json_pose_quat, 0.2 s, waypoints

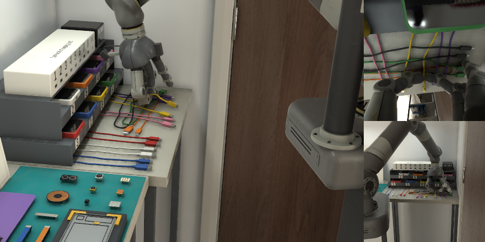R 476 436 868, 0 -22 -97, 92 -38 9, 0, tips 0 -12 158, 30 98 175, 0 8 161, -30 108 170. Base. Camera -944 607 1415, 90 -17 -39, -17 -99 4
{"arm": {"position": [0.476, 0.436, 0.868], "rotation": [0.093, 0.829, 0.547, -0.063], "gripper": 0.000, "thumb": [0.000, -0.012, 0.158], "index": [0.030, 0.098, 0.175], "middle": [0.000, 0.008, 0.161], "ring": [-0.030, 0.108, 0.170]}, "base": [0.000, 0.000, 0.000]}

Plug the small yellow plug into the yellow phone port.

{"arm": {"thumb": [0.000, -0.015, 0.157], "index": [0.030, 0.114, 0.165], "middle": [0.000, 0.010, 0.159], "ring": [-0.030, 0.118, 0.162]}}
